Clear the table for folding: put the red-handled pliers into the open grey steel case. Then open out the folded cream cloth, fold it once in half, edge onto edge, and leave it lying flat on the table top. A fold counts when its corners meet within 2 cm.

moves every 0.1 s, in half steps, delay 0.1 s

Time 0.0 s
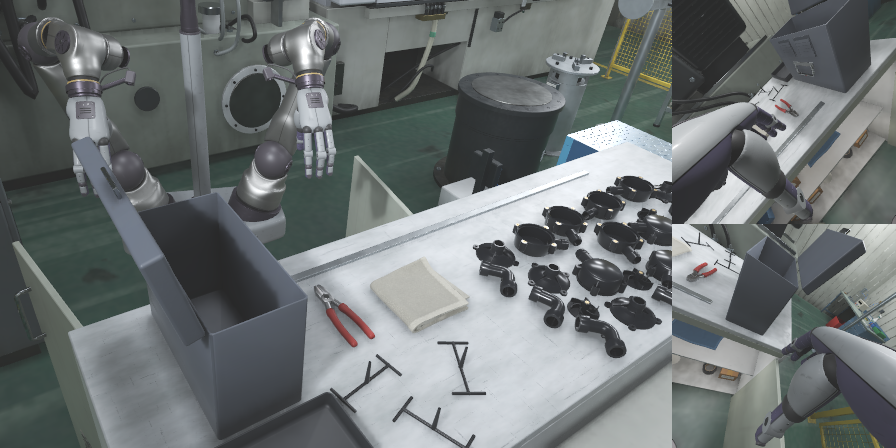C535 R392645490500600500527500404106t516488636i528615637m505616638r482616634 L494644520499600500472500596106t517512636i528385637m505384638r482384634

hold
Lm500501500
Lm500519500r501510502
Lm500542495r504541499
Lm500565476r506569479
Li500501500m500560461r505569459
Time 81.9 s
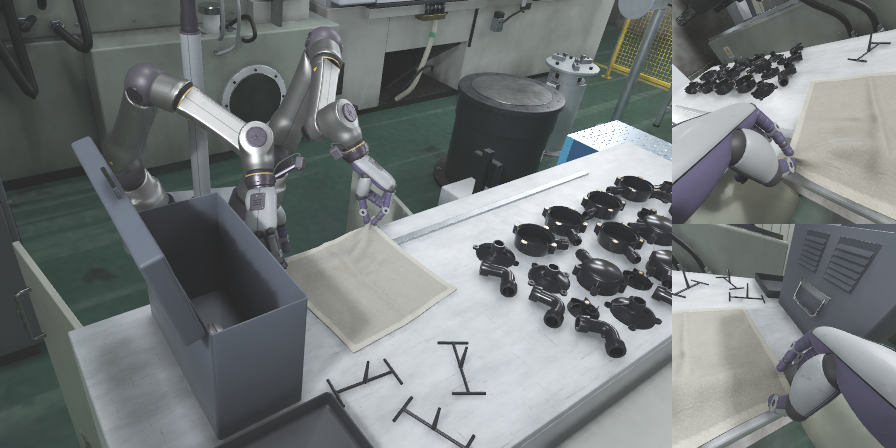C535 R484681476534594495483501402015t517525636i525577638m505536599r489530588 L535679514493597477402498520000t519458635i523441636m506468579r489472571

hold
hold
R500508500500506500500
R502516501503514500500
R502522501504518498500
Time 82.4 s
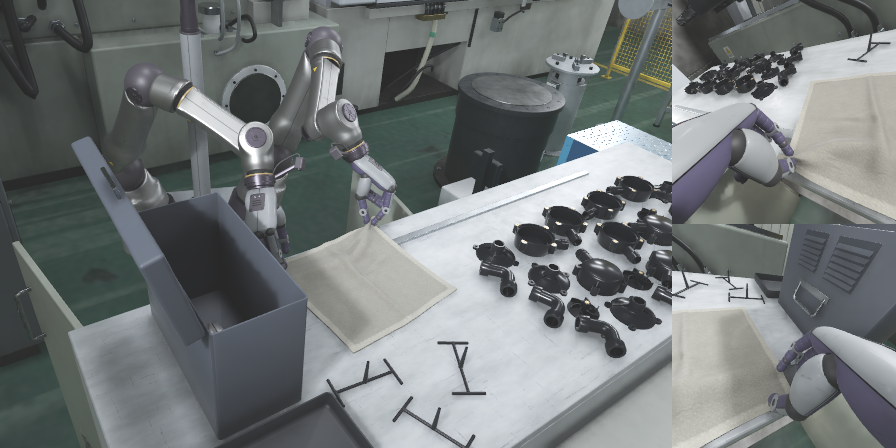C535 R484682476534594494479501402015t517525636i525577638m505536599r489530588 L535679514493597477402498520000t519458635i523441636m506468579r489472571

R502522501504518498500
R502518501503512500500
R502512501
R500506500
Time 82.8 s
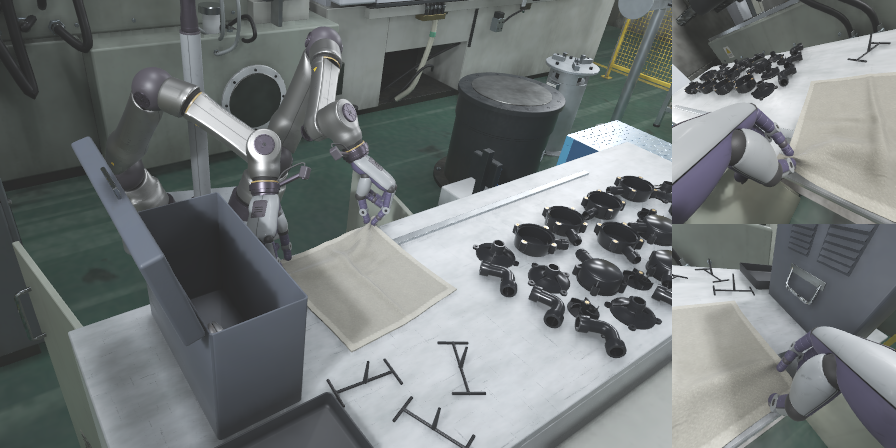C535 R484686477534594493469504405015t517525636i525577638m505536599r489530588 L535679514493597477402498520000t519458635i523441636m506468579r489472571

hold
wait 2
Rt500504501i500494500
hold
Rt500504500
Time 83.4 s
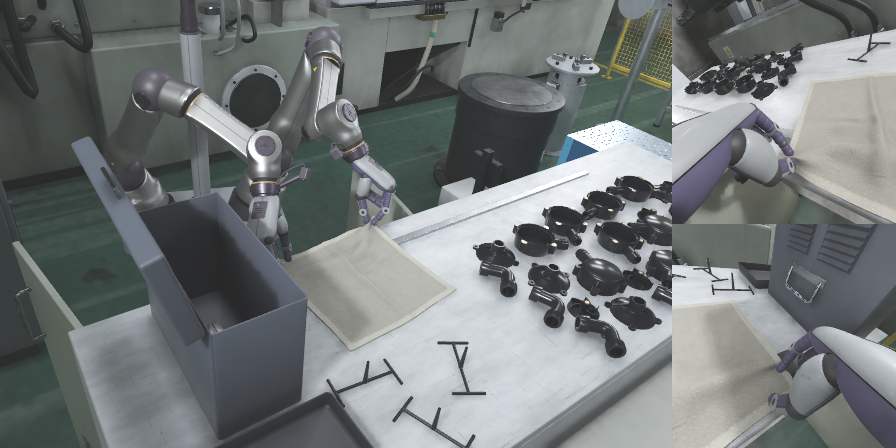C535 R484687477534594493469504405011t517527637i524573638m505536599r489530588 L535679514493597477402498520000t519458635i523441636m506468579r489472571

Rt499506500i499494500
Rt499506500i499494500
Ri499494500
Rt499506500i499494500
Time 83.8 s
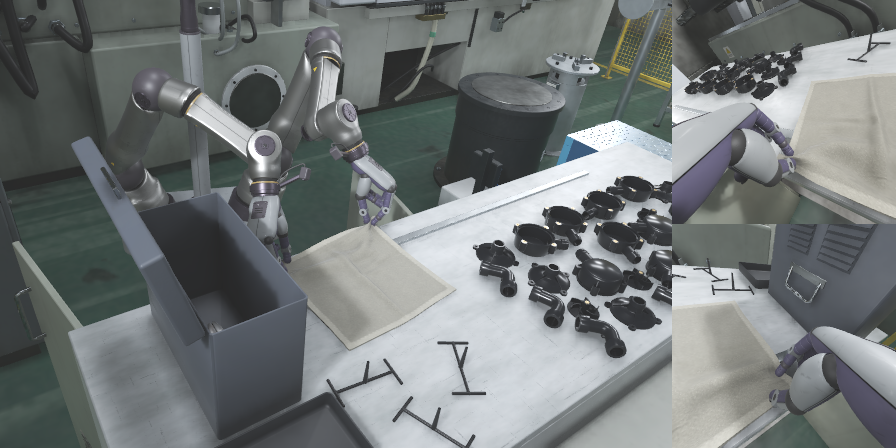C535 R484686477534594493469504405003t517532638i524566638m506536599r489530588 L535679514493597477402498520000t519458635i523441636m505468579r489472571

Rt499507499i499494499
Rt499508499i499494499
Rt499507499i499494500
Rt499507499
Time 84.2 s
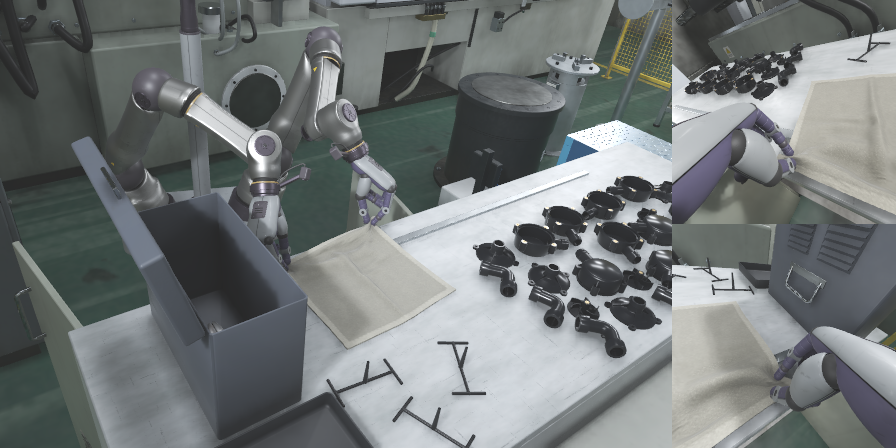C535 R484686477534594493469504405000t518537637i523560638m506536599r489530588 L535679514493597477402498520000t519458636i523441636m505468579r489472571

Rt499507499i500495500
Ri499494498
Rt498507499i499494498
Rt499506498
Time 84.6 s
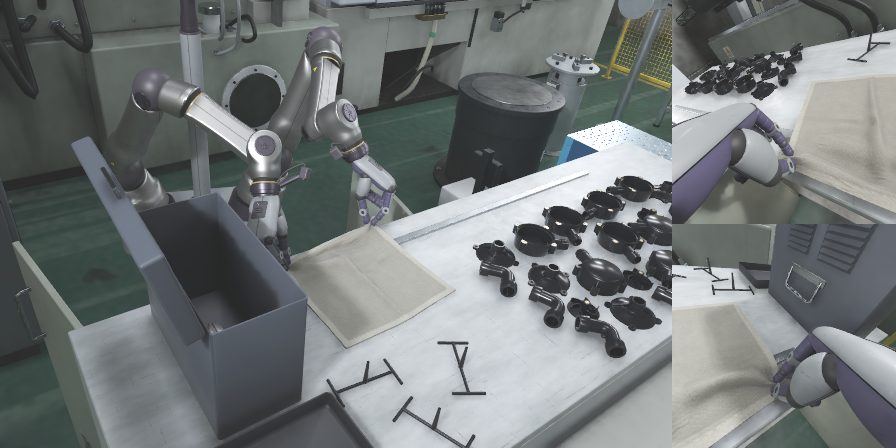C535 R484686477534594493469504405000t518539638i523554638m505536599r489530588 L535679514493597477402498520000t519458636i523441636m506468579r489472571

Rt499514496i499489496m500498496r500499496
R498504499t500521492i498482492m500498495r500498495
Rt500522492i498481491m500498495r500499495
Rt500523492i498482491m500498495r500499495
Rm500498495r500499495
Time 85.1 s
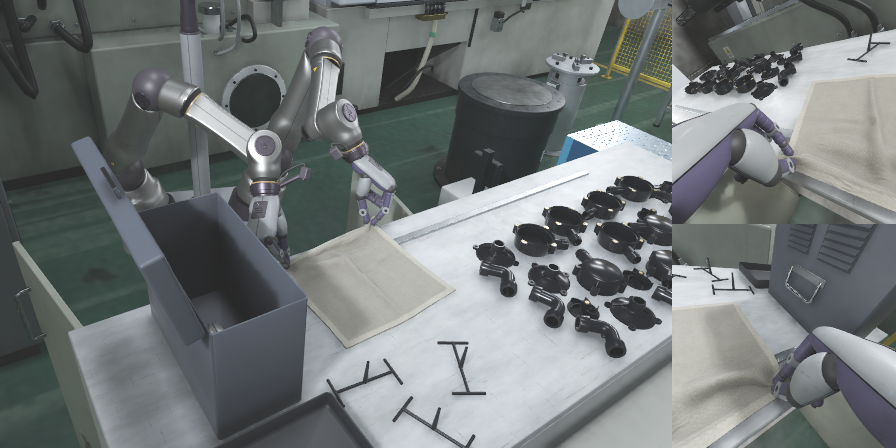C535 R484686477534594493469504405000t518541637i522551637m505536596r489529583 L535679514493597477402497520000t519458636i523441636m506468579r489472571

Rm500498495r500499495
Rt501523492i499482491m500498495r500499495
Rm500498495r500499495
R498502499t501520493i499485493m500499496r500500498
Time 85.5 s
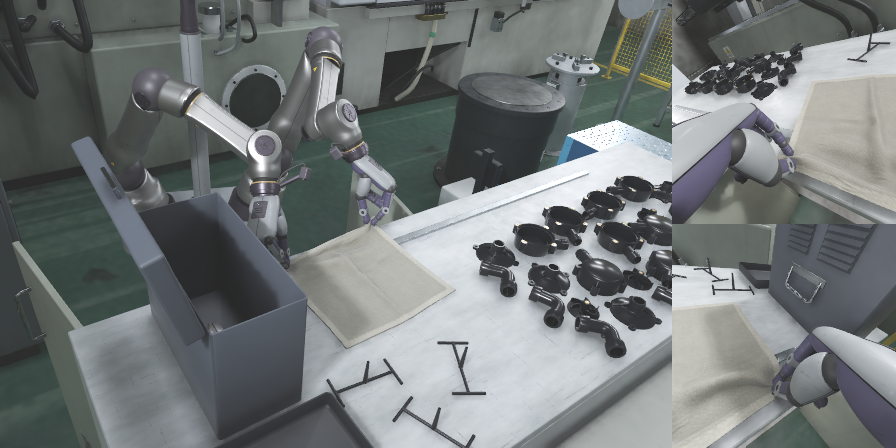C535 R484686477534594493469504405000t518542637i522551637m505534593r489528577 L535679514493597477402497520000t519458636i523441636m505468579r489472571

R498498499t499505497i500504501m500500501r500501504
R498492499t499489499i502517502m500501504r500502510
R500484500t499484500i502521502r500502510
R500480500t498482501i502520500r500502509
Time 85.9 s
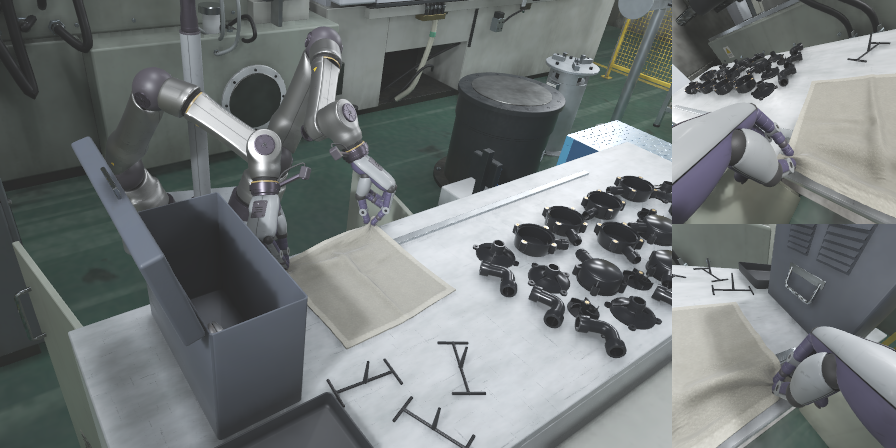C535 R484685477534594493469504405000t518539636i523561639m506534594r489529582 L535679514493597477402498520000t519458635i523441636m505468579r489472571

R500480500t499490500m500502504
R500482500
R500486500m500501502
R500492500
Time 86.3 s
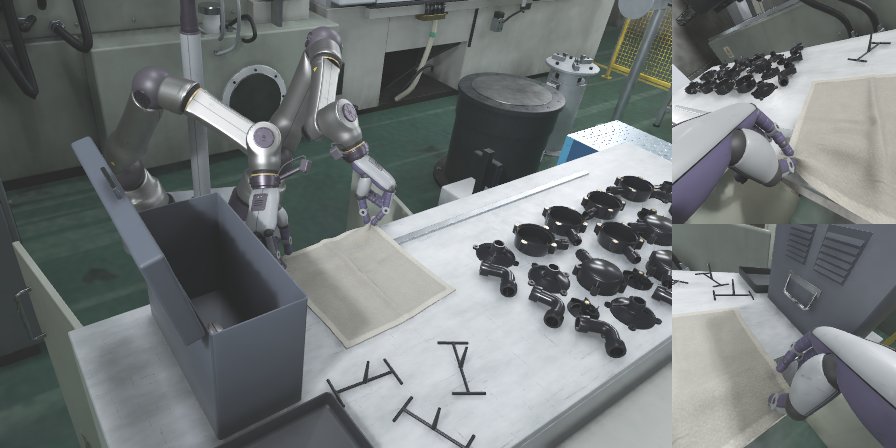C535 R484681477534594493469504405015t517525637i525577638m505536598r489530588 L535679514493597477402498520000t519458635i523441636m505468579r489472571

hold
hold
hold
R499500502494492501500
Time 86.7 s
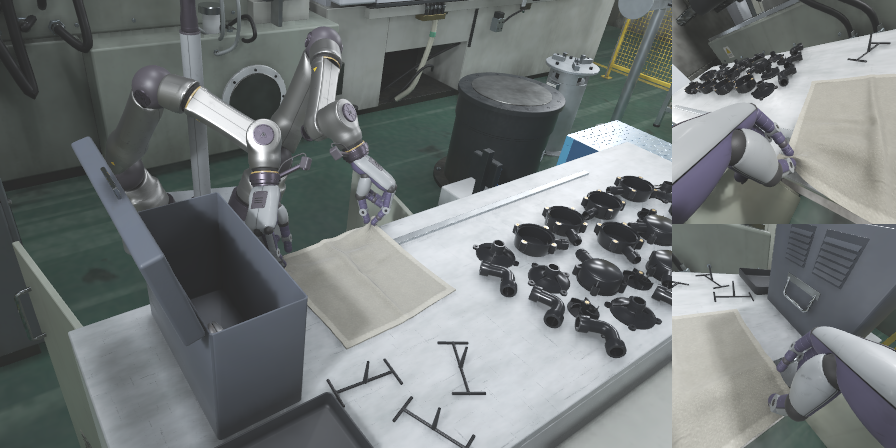C535 R484680477534594493469504405015t517525637i525577638m506536599r489530589 L535679514493597477402498520000t519458635i523441636m506468579r489472571

R496500505488482503500
R494500508481472505500
R491500511475464506500
R492500514473460505500
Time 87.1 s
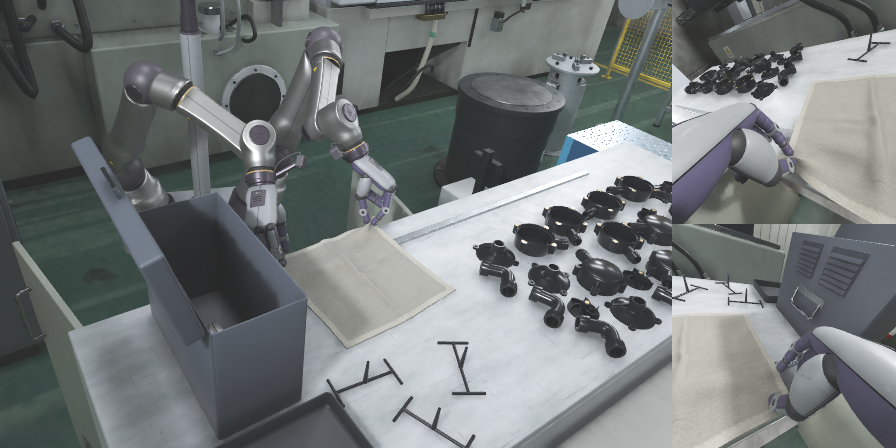C535 R483680478532594486489489401015t517525637i525577638m505536599r489530589 L535679514493597477402497520000t519458635i523441636m505468579r489472571

R492502514473458505500
R492502514473460505500
R492502514473460505500
R493502512473458505500
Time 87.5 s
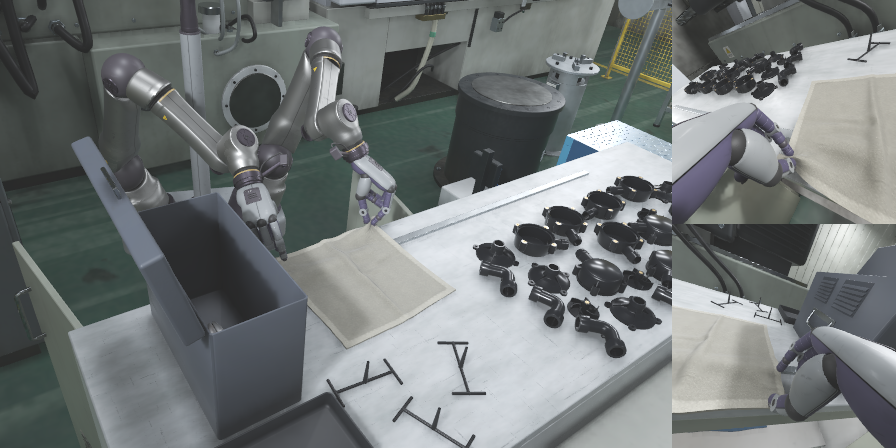C535 R481680481534591477520469407015t517525637i525577638m505536599r489530589 L535679514493597477402497520000t519458635i523441636m506468579r489472571

R491502511476460504500
R493508509479464504500
R492514507482472504500
R496524502490484503500
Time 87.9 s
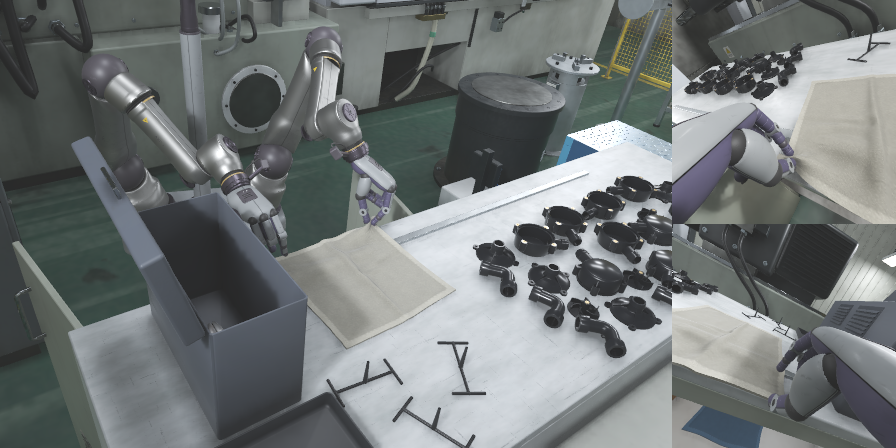C535 R480682483537588471544456422015t517525637i525577638m506536599r489530589 L535679514493597477402497520000t519458635i523441636m505468579r489472571

R500530500
R503530500
R502524497
R501516496
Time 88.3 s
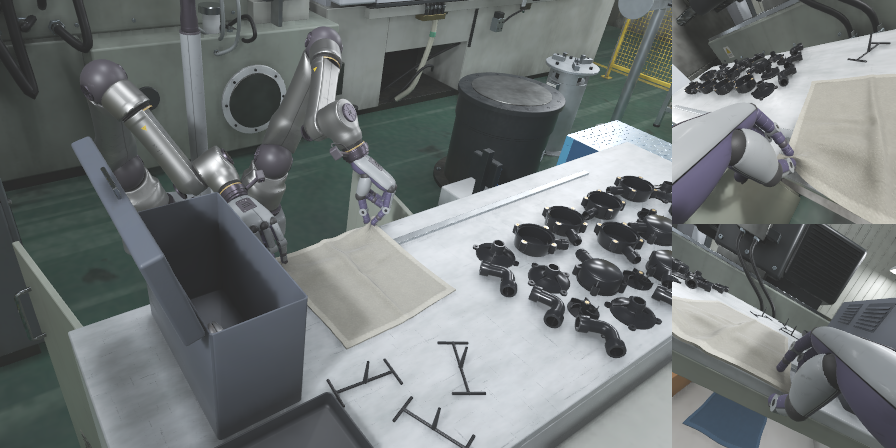C535 R480688483537588471546455423015t517525637i525577638m506536599r489530589 L535679514493597477402498520000t519458635i523441636m506468579r489472571

R501510498
hold
hold
R499502502t500502500i500497500
Rt500505500i500495500
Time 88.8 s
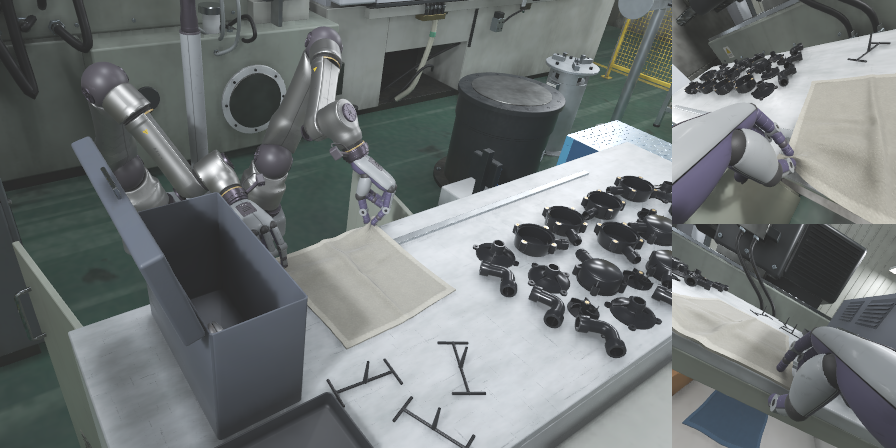C535 R480689482538588471546455423015t517525637i525577638m505536599r489530589 L535679514493597477402498520000t519458635i523441636m506468579r489472571

R498502503
R496502505t500504500i500493499
R498504506t500503500i500498499
R499504504t500503500
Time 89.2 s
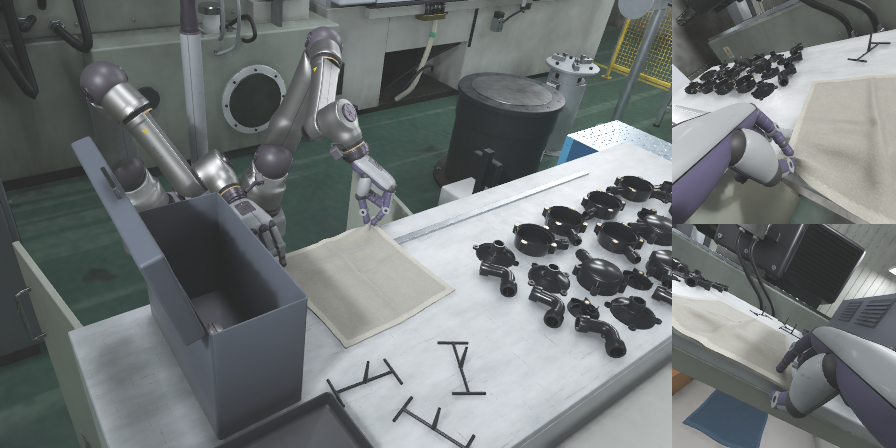C535 R479689483538588471546455423009t517531637i525575638m505536599r489530589 L535679514493597477402498520000t519458635i523441636m506468579r489472571

R498502506t500503501i500499500
Rt500503500i500499500
R498500506t500504500i500499500
R496500505t500505500
